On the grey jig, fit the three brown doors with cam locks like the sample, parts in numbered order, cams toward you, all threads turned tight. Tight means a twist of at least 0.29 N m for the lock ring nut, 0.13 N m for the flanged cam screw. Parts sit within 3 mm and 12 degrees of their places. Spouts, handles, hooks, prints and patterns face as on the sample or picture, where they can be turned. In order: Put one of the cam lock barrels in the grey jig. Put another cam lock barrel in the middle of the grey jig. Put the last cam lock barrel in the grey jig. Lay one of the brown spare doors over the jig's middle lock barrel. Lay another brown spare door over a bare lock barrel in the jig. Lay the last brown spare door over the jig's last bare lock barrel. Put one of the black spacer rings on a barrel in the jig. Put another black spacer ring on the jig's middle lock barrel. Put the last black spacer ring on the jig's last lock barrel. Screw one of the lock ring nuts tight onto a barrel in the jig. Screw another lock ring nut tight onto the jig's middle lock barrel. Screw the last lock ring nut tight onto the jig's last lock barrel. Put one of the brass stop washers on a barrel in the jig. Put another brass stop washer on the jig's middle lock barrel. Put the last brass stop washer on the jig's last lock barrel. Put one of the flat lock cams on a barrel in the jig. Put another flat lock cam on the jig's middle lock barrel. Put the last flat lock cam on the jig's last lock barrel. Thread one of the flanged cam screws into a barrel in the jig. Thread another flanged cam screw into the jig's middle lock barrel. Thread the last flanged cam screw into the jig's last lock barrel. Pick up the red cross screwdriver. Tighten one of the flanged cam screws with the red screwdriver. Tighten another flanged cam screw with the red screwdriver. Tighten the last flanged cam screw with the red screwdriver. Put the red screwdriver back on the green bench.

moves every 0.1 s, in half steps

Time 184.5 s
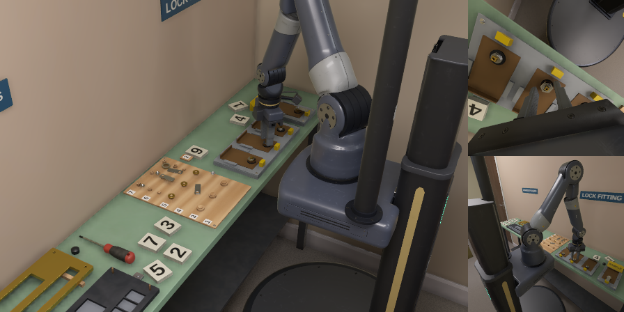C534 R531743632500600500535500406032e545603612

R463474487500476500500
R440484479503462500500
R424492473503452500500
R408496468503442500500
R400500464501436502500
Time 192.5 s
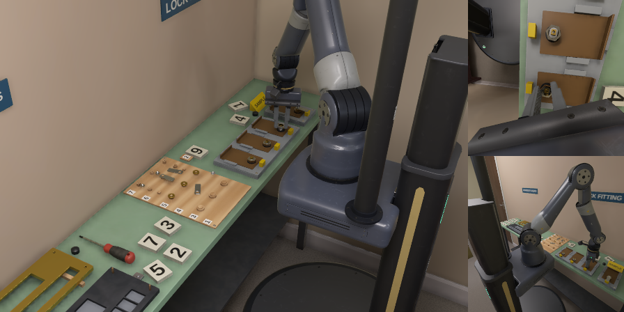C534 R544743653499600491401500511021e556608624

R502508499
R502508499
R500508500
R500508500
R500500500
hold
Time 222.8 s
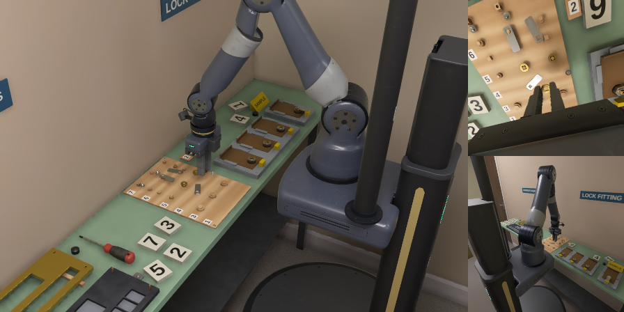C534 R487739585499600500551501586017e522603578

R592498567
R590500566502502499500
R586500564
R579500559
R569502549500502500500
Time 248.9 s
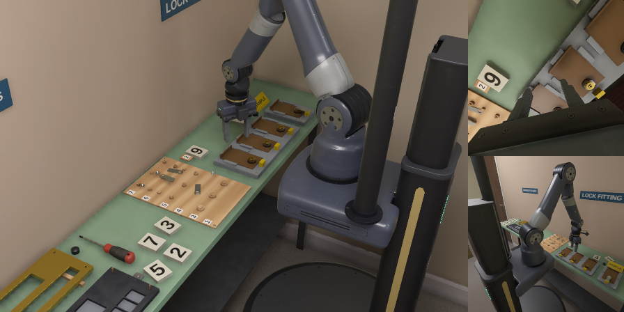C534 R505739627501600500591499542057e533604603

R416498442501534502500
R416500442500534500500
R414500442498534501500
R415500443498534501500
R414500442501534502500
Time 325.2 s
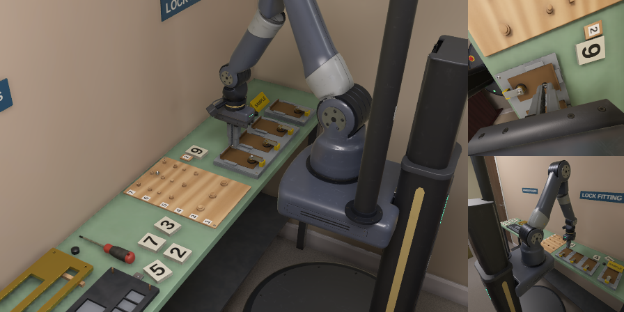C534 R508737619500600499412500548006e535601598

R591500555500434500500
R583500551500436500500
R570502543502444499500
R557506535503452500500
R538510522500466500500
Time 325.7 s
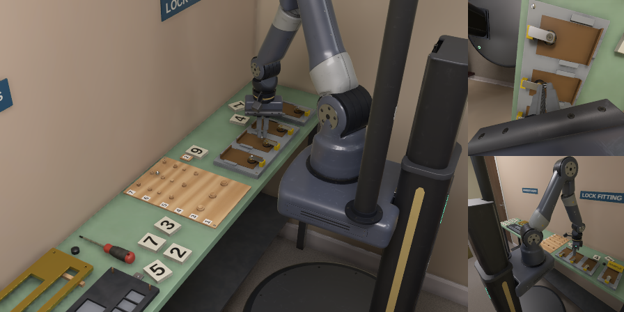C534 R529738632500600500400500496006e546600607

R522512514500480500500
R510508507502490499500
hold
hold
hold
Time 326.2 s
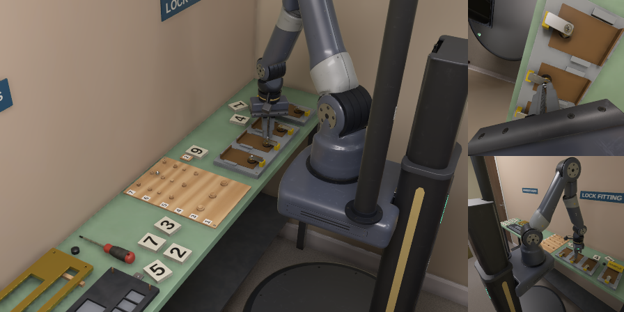C534 R532740634500600500401500486006e547601610

R500502500
R499504498
R499506498
R500508500
R500508500
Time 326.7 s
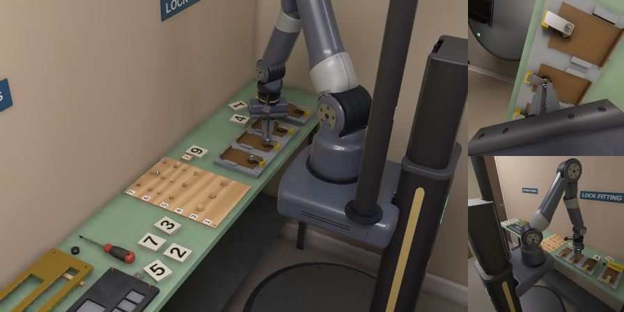C534 R532741633500600500401500486006e546602611

R500508500
R500500500
hold
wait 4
R504500499500544500500
R504500499500588500500
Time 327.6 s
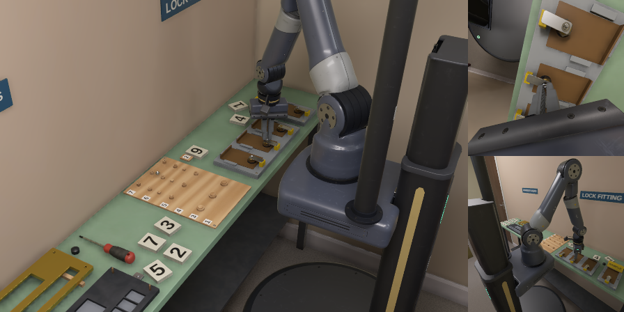C534 R532741634500600500400500498006e546603611

R506500498500604500500
R505502496500604500500
R505502496500604500500
R504502495499606498500
R504500495499606498500
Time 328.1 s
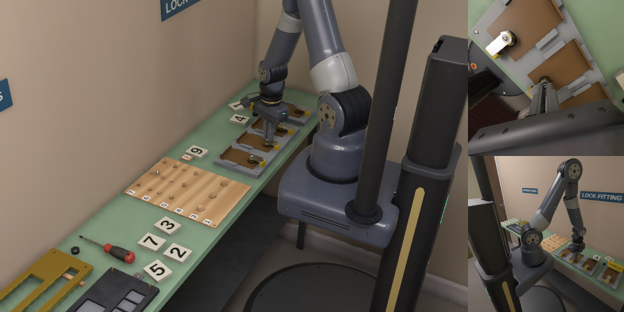C534 R533742633500600500443500582006e546603611

R501500494500602500500
R501500494500606500500
R499500496499604498500
R498500494499604498500
R496500495500606500500
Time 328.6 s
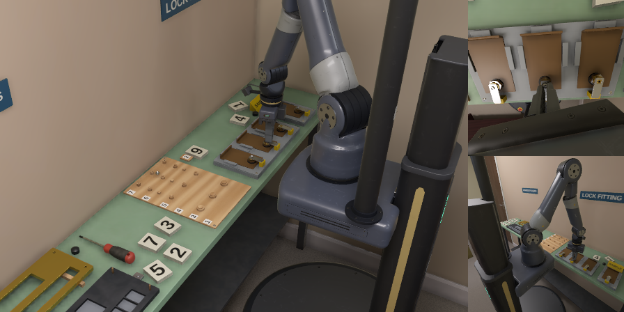C534 R533742632501600500537500593006e546602611

R496500495500604500500
R496500498500604500500
R496500498500606500500
R494500499500604500500
R494500499500604500500
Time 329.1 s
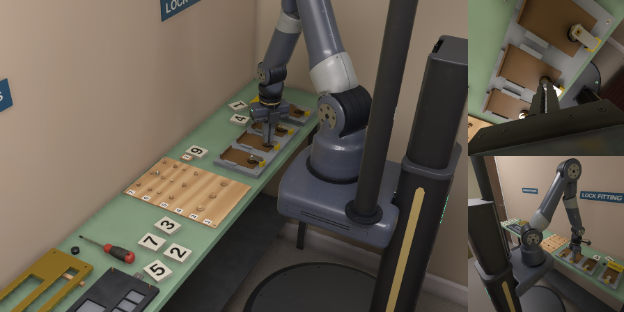C534 R532742631500600500598500521006e545602610

R496500501502604499500
R496500501502606499500
R496500501500606500500
R497500502500604500500
R498500504500604500500
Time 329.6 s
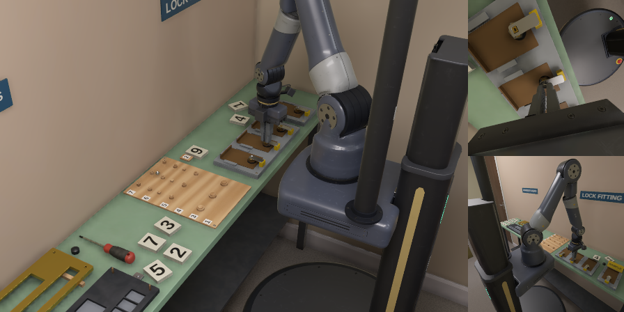C534 R531742631500600500572500431006e545603610

R498500504500606500500
R500500503502608499500
R501500504502604499500
R502500503500604500500
R502500503500604500500
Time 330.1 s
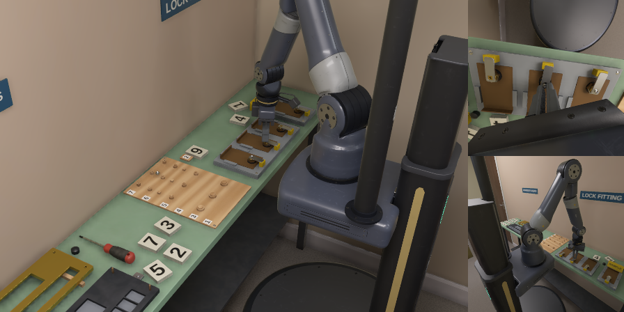C534 R530742632499600500483500401006e545603611

R502500503499600498500
R503500500499560498500
R503500500500522500500
hold
hold
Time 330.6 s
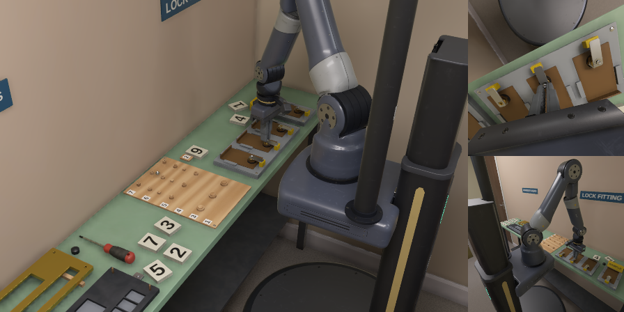C534 R530742633499600500439499421006e545603611

R502500499500500497510
R502500499502500499506
R502500499500500500500
hold
R502498499500474500500
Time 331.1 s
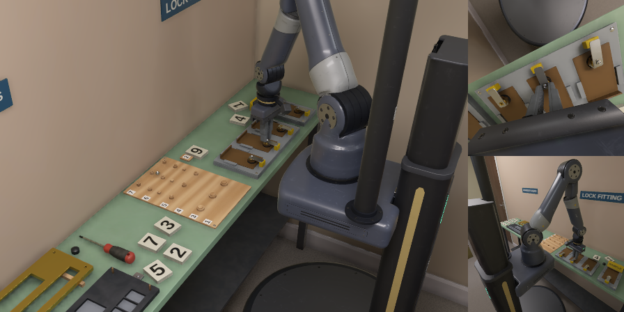C534 R531742633500600500439500421012e545603611

R506496495500428500500
R508494494500396500500
R505496496498388501500
R500498500498386501500
R501500502498384501500
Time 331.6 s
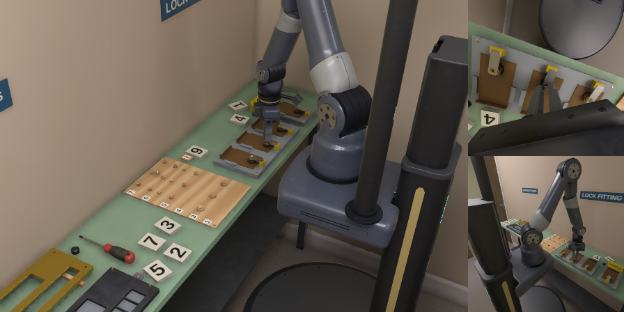C534 R532741632500600500523500403012e546602610

R500500500501384502500
R500500500501384502500
R500500500498384501500
R500500500498386501500
R502500499500384500500
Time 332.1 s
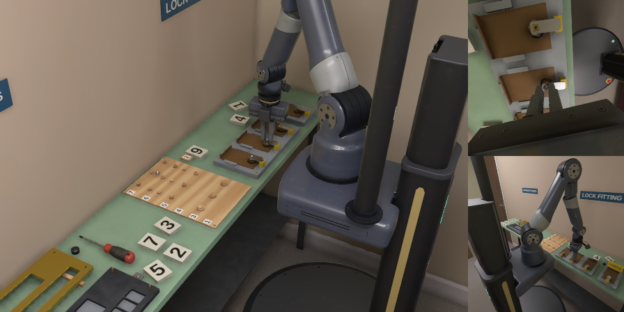C534 R532741632500600500596500473012e546602611

R502498499500384500500
R500498500498384501500
R500500500498384501500
R500500500500386500500
R500500500501386502500
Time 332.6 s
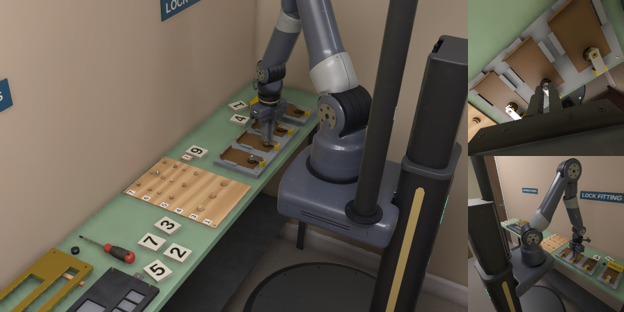C534 R532741632500600500568500573012e546602611

R502498499500386503500
R503498500498384501500
R501500502500384500500
R500500500500386500500
R502500499500384500500
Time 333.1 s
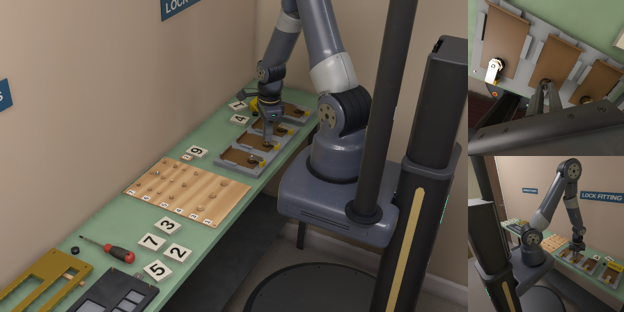C534 R532741632500600500468500595012e546602611

R500500500501386502500
R500500500500386503500
R502498499498388501500
R502500499500386500500
R500502500500382500500
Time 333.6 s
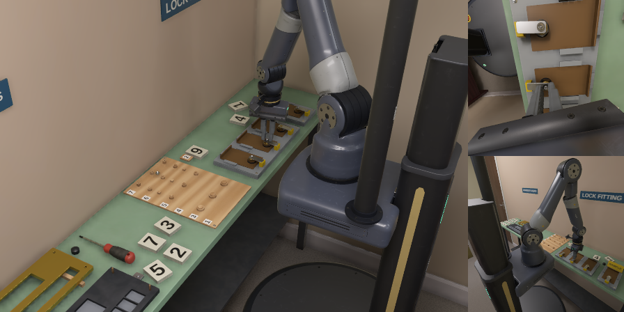C534 R532741632500600500402500517012e546602611

R500502500500410500500
R500500500501456502500
hold
R502500499500500500500
hold
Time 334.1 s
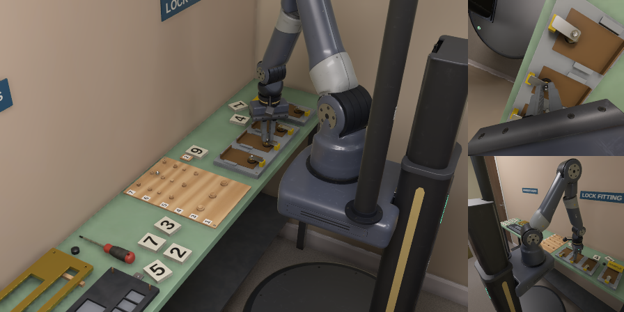C534 R532742632500600500403500476012e546603611

hold
R500498500500500500488
hold
hold
hold
R500500500500524500500
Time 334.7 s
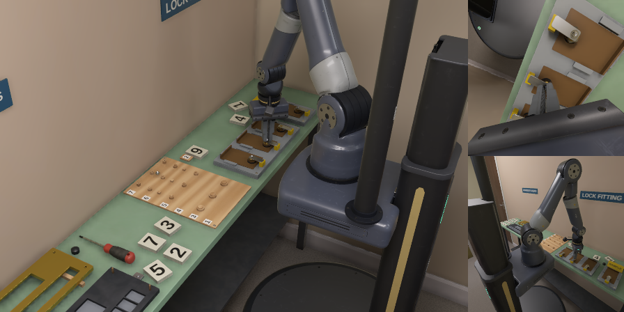C534 R532742632500600500403500476006e546603611

R500500500500566500500
R500502500500596500500
R500502500500608500500
R500502500500608500500
R500502500502608499500
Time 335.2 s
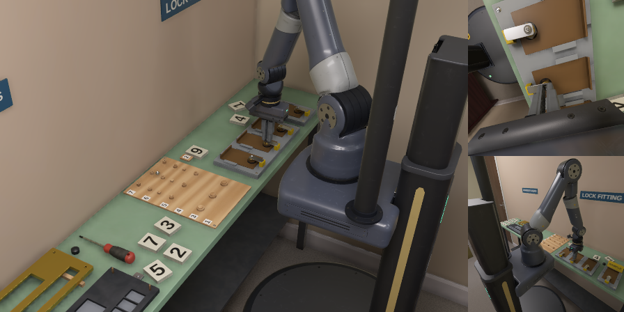C534 R532742632500600500416500555006e546603611

R500502500502608499500
R500502500500608500500
R500502500500606500500
R500502500500608500500
R500502500500608500500
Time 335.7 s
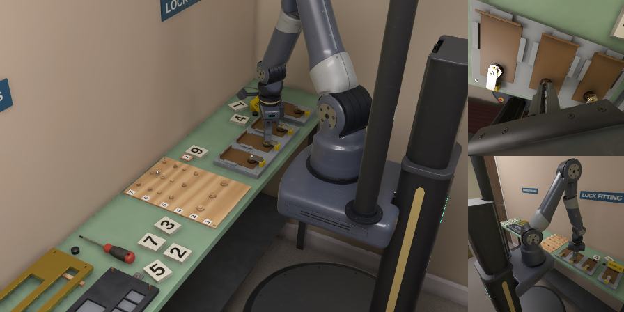C534 R532742632500600500501500600006e546603611

R500502500500608500500
R500502500499608498500
R500502500499606498500
R500502500502606499500
R500502500502608499500
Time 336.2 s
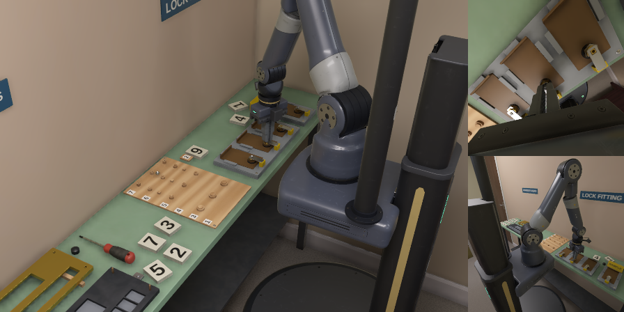C534 R532742632500600500585500553006e546603611

R500502500500606500500
R501502502500606500500
R501502502500608500500
R500502500500608500500
R500502500502606499500
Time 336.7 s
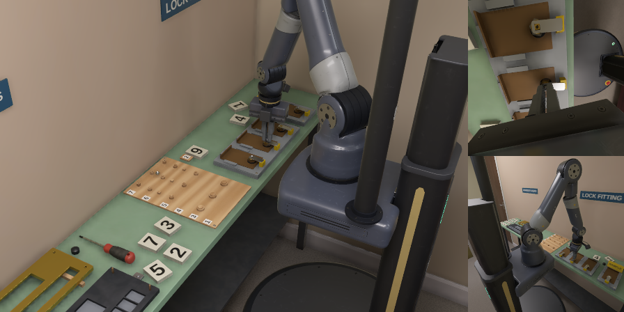C534 R532742632500600500590500457006e546603611

R500502500500608497500
R500502500500608500500
R500502500500608500500
R500502500500606500500
R500502500500606500500
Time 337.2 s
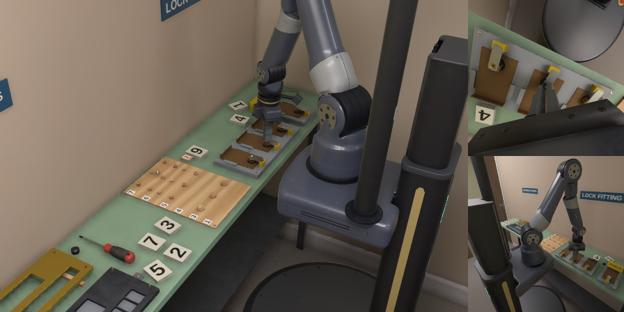C534 R532742632500600500512500401006e546603611

R500502500500606500500
R500502500500606500500
R500502500500582500500
R500502500500540500500
hold
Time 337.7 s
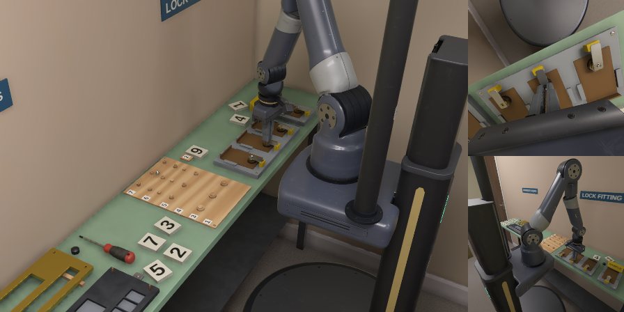C534 R532742632500600500439500421006e546603611

hold
R500500500500500500500
hold
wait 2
R500500500500500500510
R500500500500500500506
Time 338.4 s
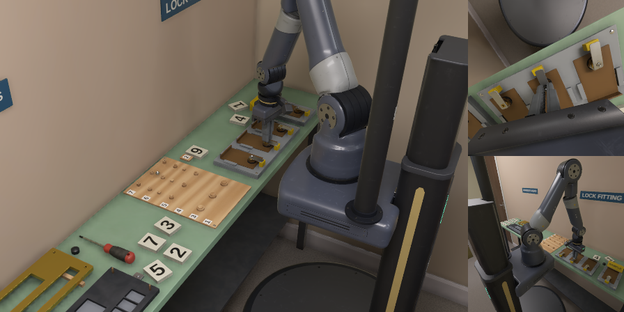C534 R532742632500600500438500421011e546603611

hold
hold
R502498499500496500500
R502498499500460500500
R502498499500414500500
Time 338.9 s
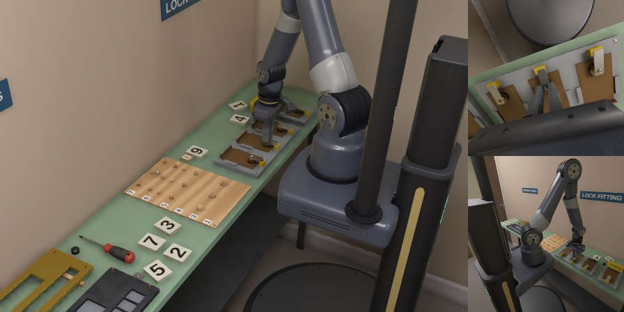C534 R532742632500600500456500410012e546603611

R500498500498392501500
R500498500498386501500
R500500500500384500500
R502500499500384500500
R502500499498384501500
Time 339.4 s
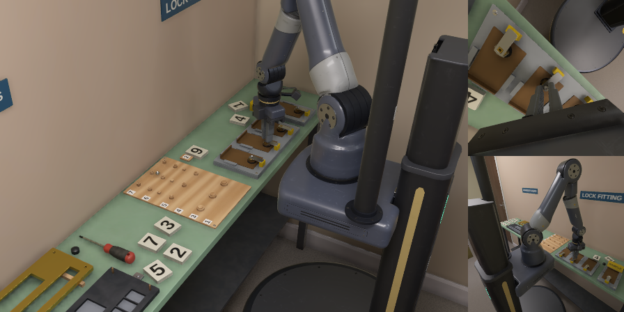C534 R532742632500600500558500419012e546602611

R502498499498386501500
R500500500498384501500
R500500500501386502500
R500500500501384502500
R502498499500386500500
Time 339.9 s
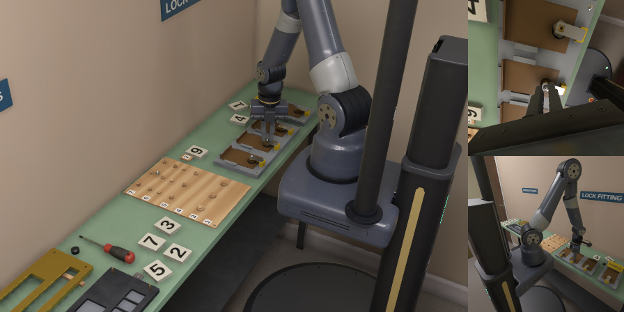C534 R532742632500600500599500512012e546602611

R500500500498384501500
R500500500498382501500
R501500502500384500500
R503498500500384500500
R502498499500384500500
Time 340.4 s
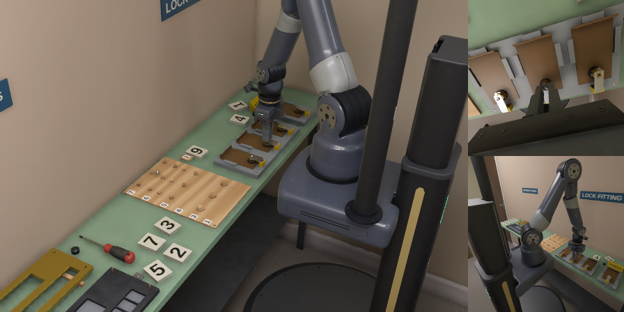C534 R532741632500600500536500593012e546602611

R500500500500384500500
R500500500498384501500
R500500500498386501500
R502500499501384502500
R502500499501384502500
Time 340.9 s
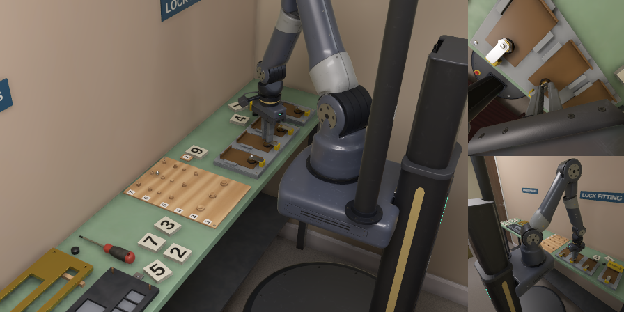C534 R532742632500600500434500576012e546602611

R500498500500386500500
R500498500500384500500
R500500500498386501500
R502502499498388501500
R500502500500424500500
